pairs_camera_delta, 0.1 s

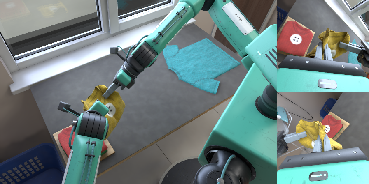R -120 7 849, -68 66 32, 6 -38 92, 7. L -165 71 794, -20 -11 97, 65 -76 4, 6. Base. Camera 921, 2 -64 -77

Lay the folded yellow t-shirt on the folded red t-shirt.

R: position x=-4 y=+16 z=-11 rotation rx=-0.1 ry=+3.3 rz=+3.8 grip=-1 | L: position x=-11 y=+14 z=-8 rotation rx=+0.0 ry=+2.6 rz=+3.7 grip=+1 | base forward=+0 left=+0 turn_left=+0.0
